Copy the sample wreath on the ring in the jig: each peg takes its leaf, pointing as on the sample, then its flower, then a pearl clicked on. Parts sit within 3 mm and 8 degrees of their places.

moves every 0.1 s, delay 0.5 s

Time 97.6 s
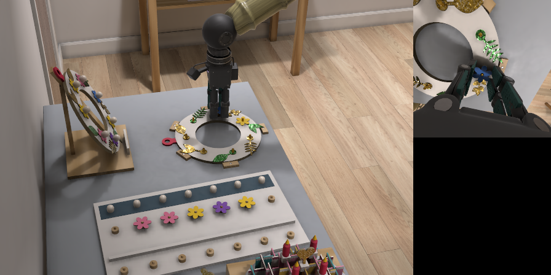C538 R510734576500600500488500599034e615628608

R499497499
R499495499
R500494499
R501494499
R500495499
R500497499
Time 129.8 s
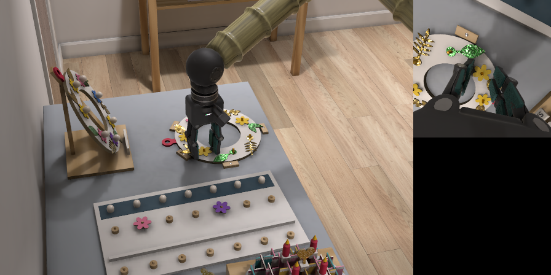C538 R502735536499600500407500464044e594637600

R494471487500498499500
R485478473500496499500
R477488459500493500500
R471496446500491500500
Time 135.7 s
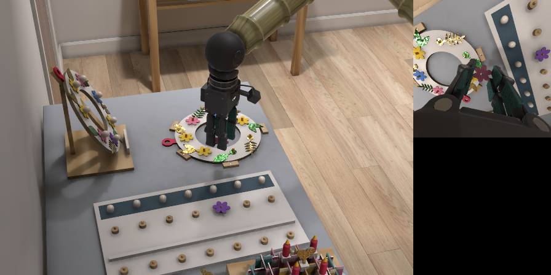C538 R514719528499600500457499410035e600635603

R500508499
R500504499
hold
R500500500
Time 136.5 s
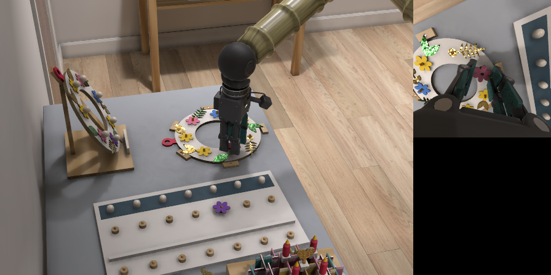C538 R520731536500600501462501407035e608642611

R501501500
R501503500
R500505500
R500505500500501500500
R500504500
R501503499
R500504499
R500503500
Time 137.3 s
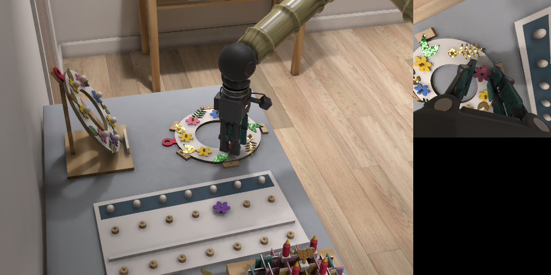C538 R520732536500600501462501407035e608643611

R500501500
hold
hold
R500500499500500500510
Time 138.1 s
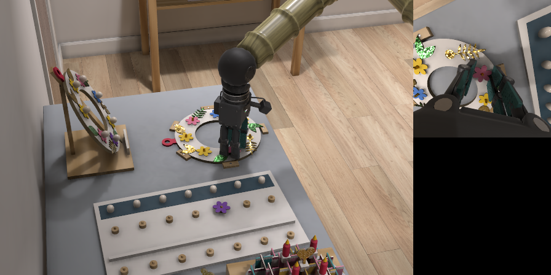C538 R520735536500600501461501408035e607644611

hold
R500497500
R500493500500500500503
R500484499
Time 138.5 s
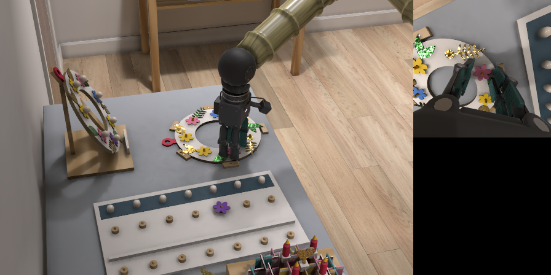C538 R520735536500600501461501408044e607644611

R500475498
R500469494500502500500
R498470487500505500500
R495477473500511500500
R492487458500517500500
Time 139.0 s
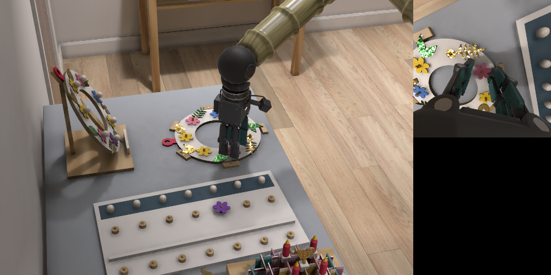C538 R520733536500600500461500408046e608643611

R490495444500523500500
R489499435500527500500
R489501432500528500500
R489503435500527500500
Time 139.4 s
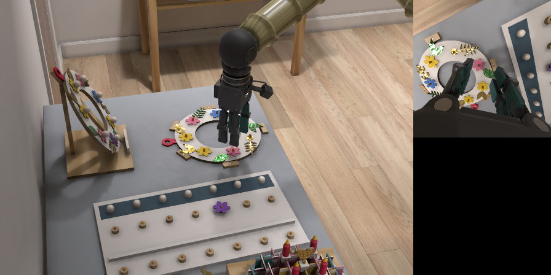C538 R519720532500600500456500410047e609638610

R492508444499523501500
R493513457499518501500
R496516475499511500500
R498517488499505500500
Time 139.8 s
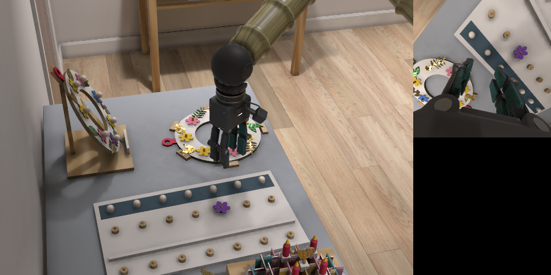C538 R516718508500600501428501431047e594629596

R500516496
R501512499
R500507500
R500504500
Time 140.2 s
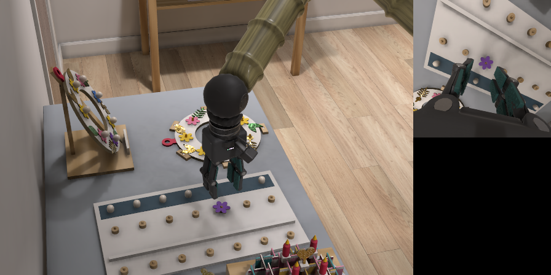C538 R512722486500600501410501457047e579622578

hold
hold
hold
R500504500
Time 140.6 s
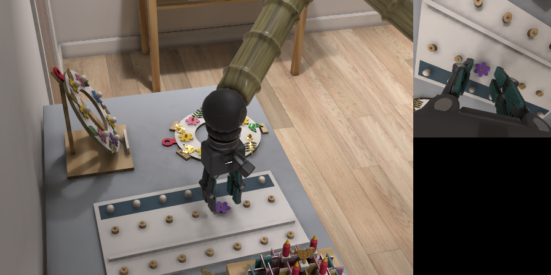C538 R512728484500600501409501459047e575624575

R500508501
R501510500
R501509500
R501507500
R500504500
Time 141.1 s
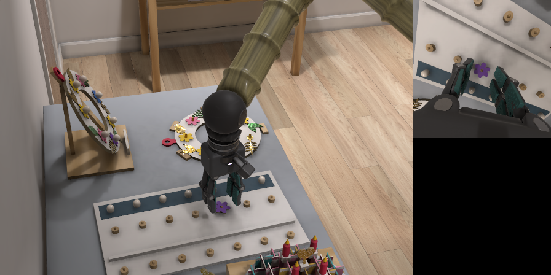C538 R512729484500600501409500459047e575625575

R500502500
hold
R500500500500500500485
hold
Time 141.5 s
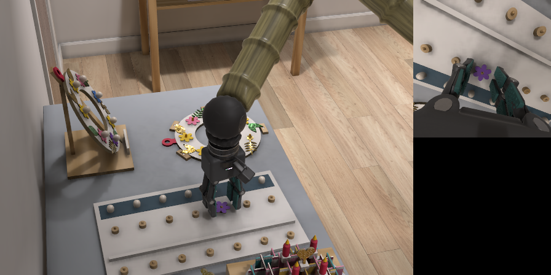C538 R512733485500600500409500459047e574627575

hold
hold
hold
R500500500500500500495
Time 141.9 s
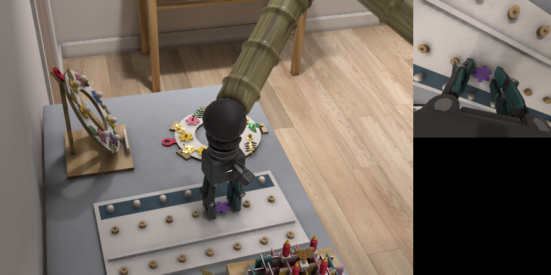C538 R512734485500600501409500459047e573627575

hold
hold
R500497499
R500493499
R500484500
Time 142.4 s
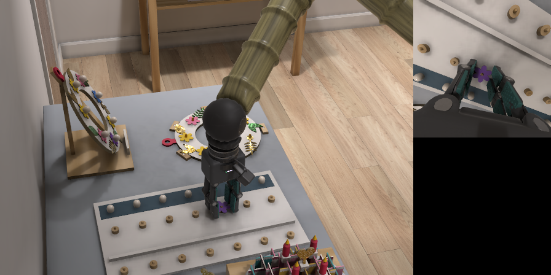C538 R512734485500600500409500459035e573627575

R500475501
R502470504500501500500
R504471511500503500500
R508479526500506500500
R513488542500509500500
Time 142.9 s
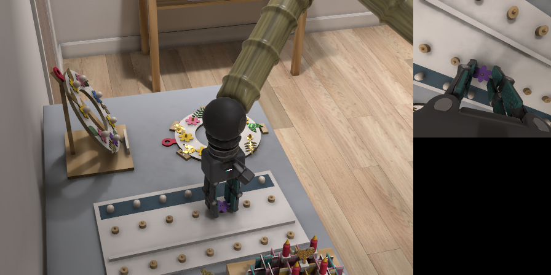C538 R512733485500600500409500459034e574627575

R517495556500511500500
R520498563501513500500
R521499566501514499500
R521500567501514499500
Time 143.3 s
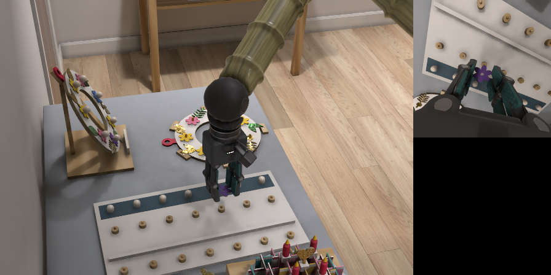C538 R513721487500600500408500461034e579622578

R520502566501514499500
R520504564501514500500e550525535
R517508554501512500500
R514514542501509499500
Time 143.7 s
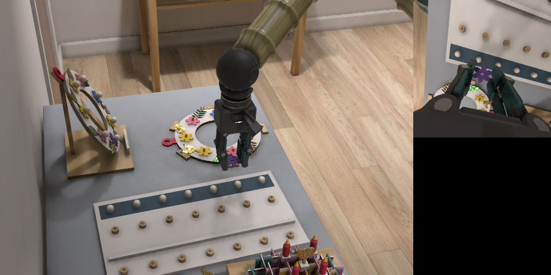C538 R519718509499600500403499476034e596624594

R508519526501505499500
R503521513501503500500
R501518504
R500514500
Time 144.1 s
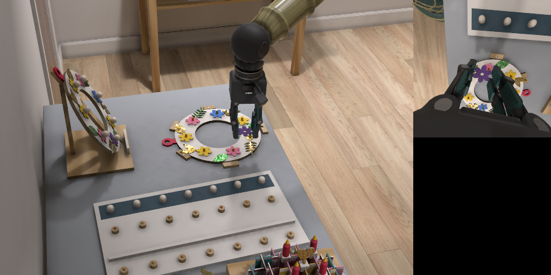C538 R528719538499600500400499496034e618632611

R500509499
R501505499
hold
hold
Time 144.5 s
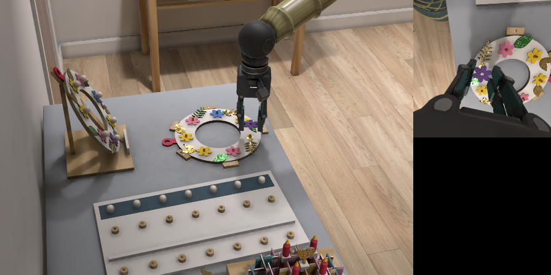C538 R531726551500600500400500506034e626640618

hold
hold
hold
R499502499
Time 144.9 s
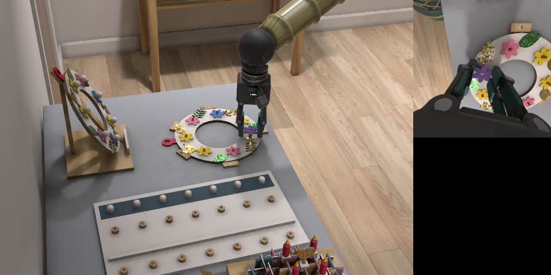C538 R532731551500600500400500506034e626641618

R499504499
R500504499
R500504499
R500504499
R500504500
R500503500
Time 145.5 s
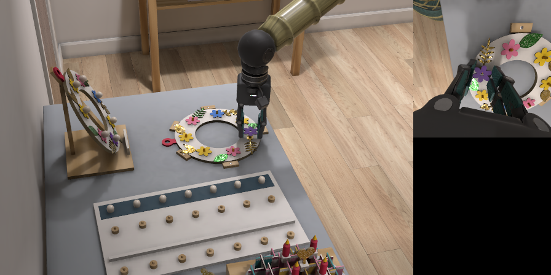C538 R531732551500600500400500506034e625641618

R500502500
R500501499
hold
hold
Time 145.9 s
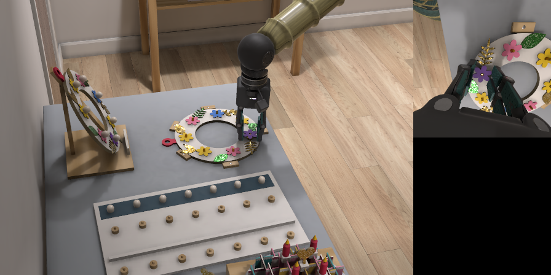C538 R531734550500600500400500506034e625641617

hold
R500499500500500500510
R500499500500500500509
hold
R501500499
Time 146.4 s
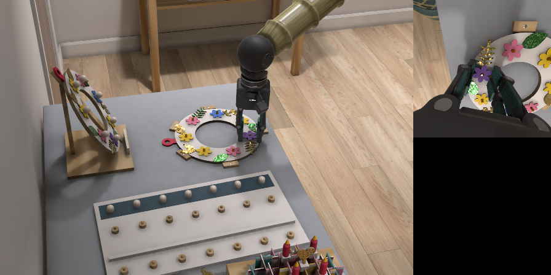C538 R531735551500600500400500506034e624642617

hold
hold
hold
R500497499
R500492499
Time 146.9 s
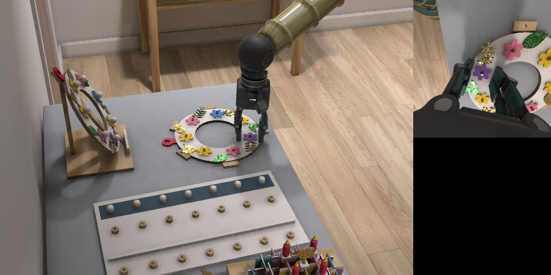C538 R531734551500600500400500506044e624642618

R500482499
R500474498
R500469493500497500500
R501471485500492499500
R503479469501484499500
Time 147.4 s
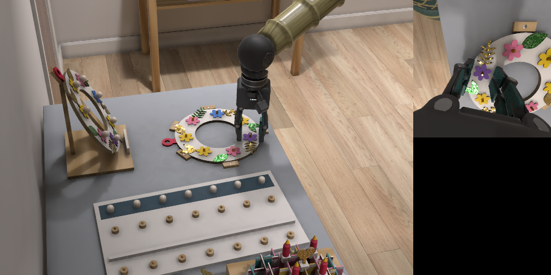C538 R531734551500600500400500506044e625642618

R505489453501476500487
R506497440500469500500
R507501435499466499500e463487478
R506507440499469500500
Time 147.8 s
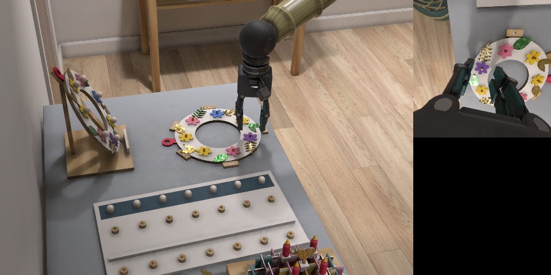C538 R532723549499600500400499503044e627639617

R505513452499474500500
R504516469499484500500
R502518485499492500500
R501518494
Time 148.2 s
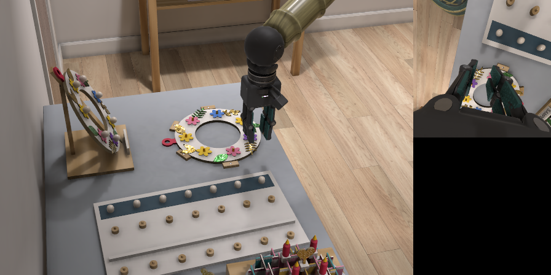C538 R534719528500600501406500465031e618631611

R500514499
R500509500500500500500
R500504500
hold
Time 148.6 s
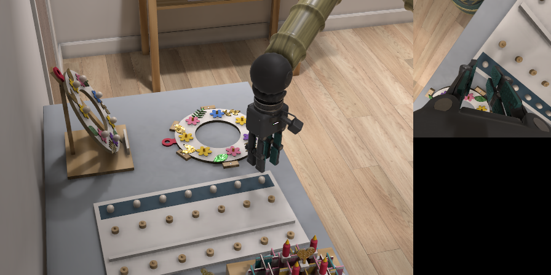C538 R537724510500600501422500437031e604628602

R500500500
hold
R500500499
hold
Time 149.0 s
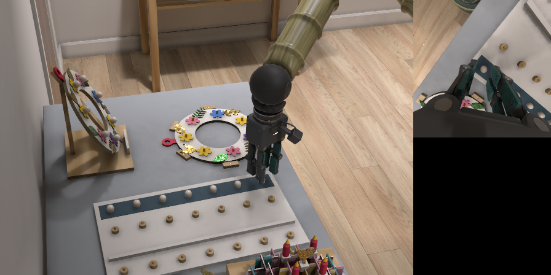C538 R537730510500600501423500436031e601630601

hold
R500504498
R500509497
R500511498
R500510498
R500507499
R500504499
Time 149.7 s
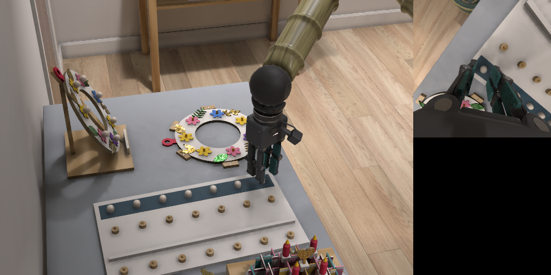C538 R536730509500600501423500436031e601630601

R500502499
hold
R500500500
R500500500500500500469
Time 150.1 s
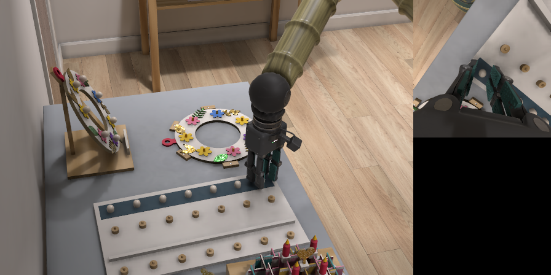C538 R536734509500600501423500436031e599631600

hold
hold
hold
hold
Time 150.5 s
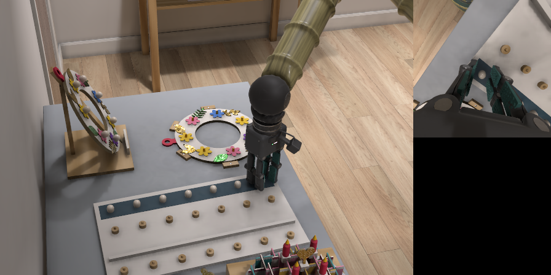C538 R536735509500600501423500436031e598632600

hold
R500497500
R500493500
R500484499
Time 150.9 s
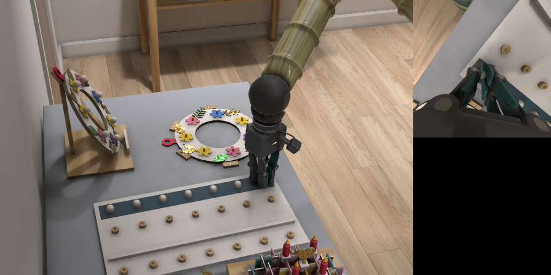C538 R536735509500600501423500436010e598632600

R500476499
R500471503
R499470509
R497477523
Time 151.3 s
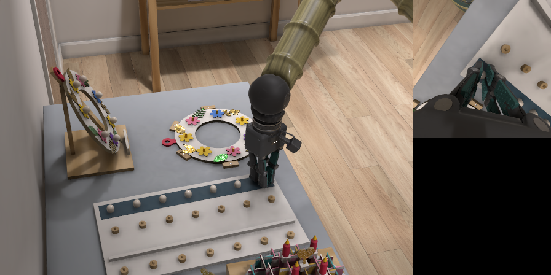C538 R536735509500600501423500436010e598631600

R494485537
R492493551
R492498560
R492500565e534526525
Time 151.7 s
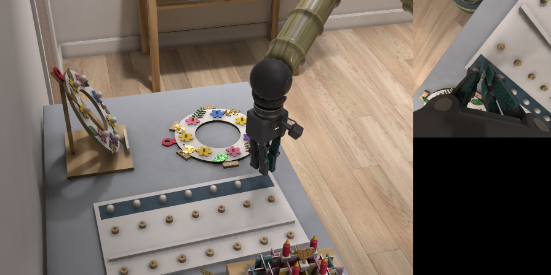C538 R536724510500600501423500436010e602628601

R491500566
R491503563
R492505559
R494510549
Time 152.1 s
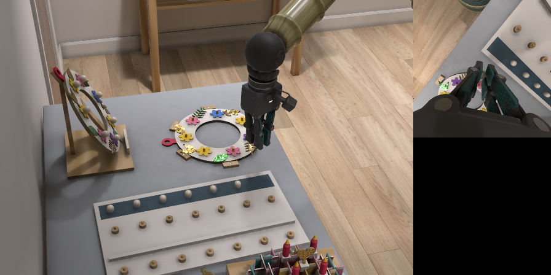C538 R533718527500600500423500436010e613631609

R495515535
R496518520
R498518508
R500515502
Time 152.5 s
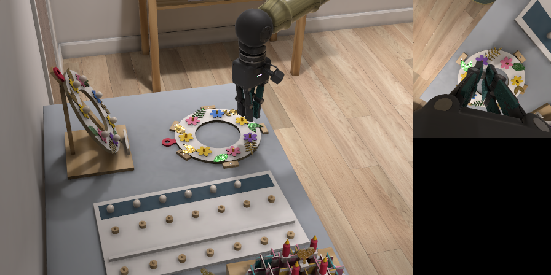C538 R529719555500600499423499436010e627642619

R501512500
R500507499
R500503499
hold
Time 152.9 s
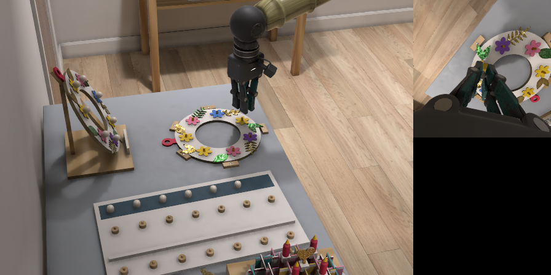C538 R527726568500600500423500436010e632648622

R500500499
R500500499
hold
hold
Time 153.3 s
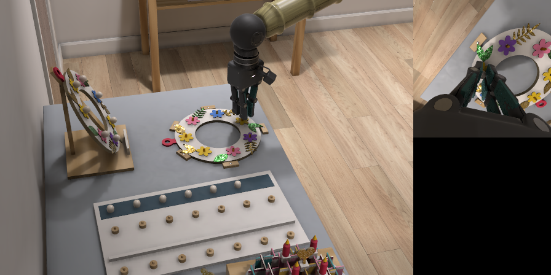C538 R527730569500600500423500436010e632649622

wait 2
R500500499
R499502499
R499504499
R500504499
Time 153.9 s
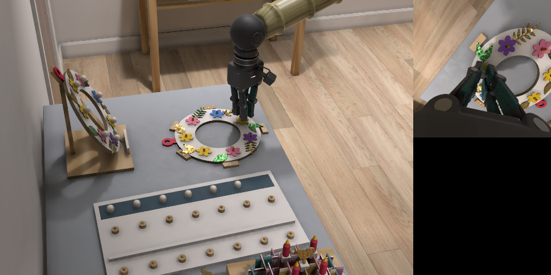C538 R527730568500600500423500436010e632649622

R500504500
R500504500
R500504499
R500504499
R500504499
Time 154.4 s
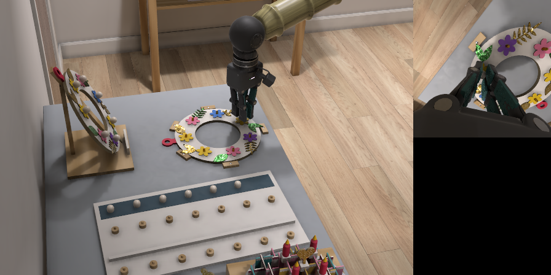C538 R527732568500600500423500436010e631649622

R500504500
R501503500
R501505500
R500505500
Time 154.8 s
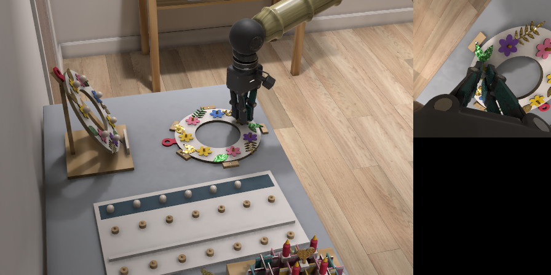C538 R527733568500600500423500436010e631649622

hold
R500504500
R500502500
R500501500
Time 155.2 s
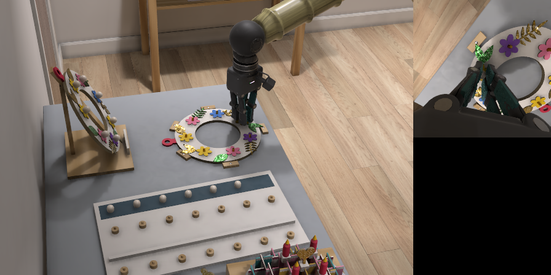C538 R527734568499600500423500436010e631650622

R500500500
R500499500
hold
R500499499
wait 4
R500498499
hold
hold
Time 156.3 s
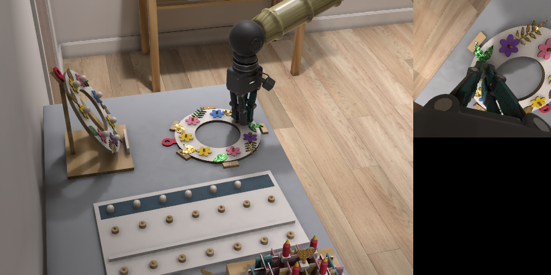C538 R527734568500600500423500436010e631650622

hold
R500499499500500500510
R500499499500500500509
hold
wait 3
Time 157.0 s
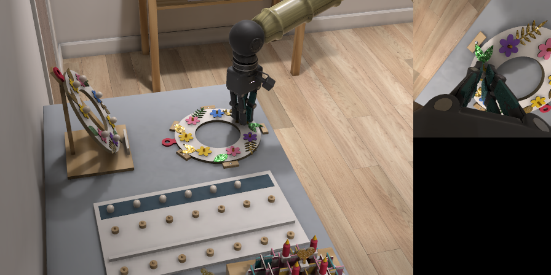C538 R527734568500600500423500436010e631649622

R501497499
R501493500500500500511
R500485500
R499476498
R499470494500499500500
R499470488500498500500
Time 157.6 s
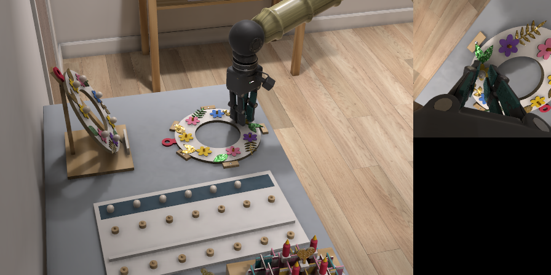C538 R527734568500600500423500436019e630649622

R498477475500495500500
R496487460500493500500e479485489
R494494446501490499500e468482484
R493498437500488499500
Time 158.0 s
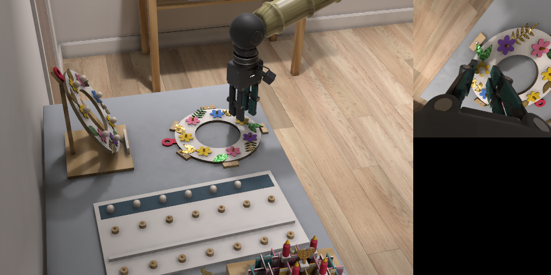C538 R527728568500600500423500436030e632648622

R493500432500487500500
R494501432499487500500
R494502433499487500500
R493505437499488500500
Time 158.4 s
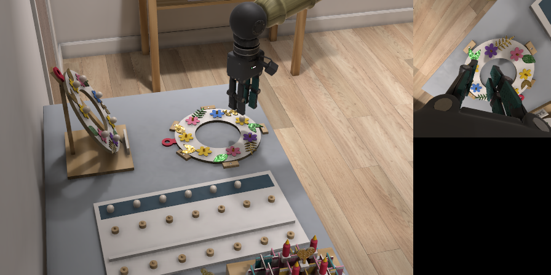C538 R526718558499600500428500431030e628642619

R495509446499490500500
R497514460499493501500
R498517477499496501500
R499518491499498500500
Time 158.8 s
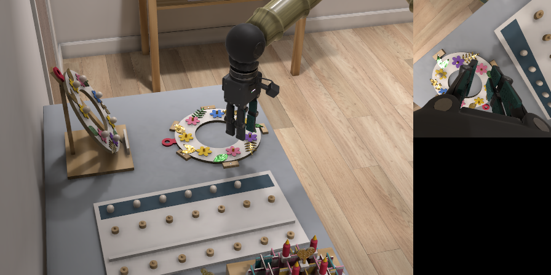C538 R524718530500600501442501419030e610633608

R499516498
R500513500
R500507500
R500503499
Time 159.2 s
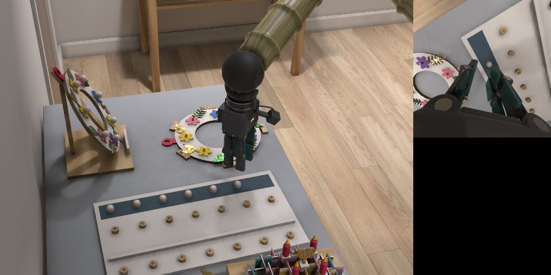C538 R522722507500600501454501411030e594628595

hold
hold
R500500500
hold
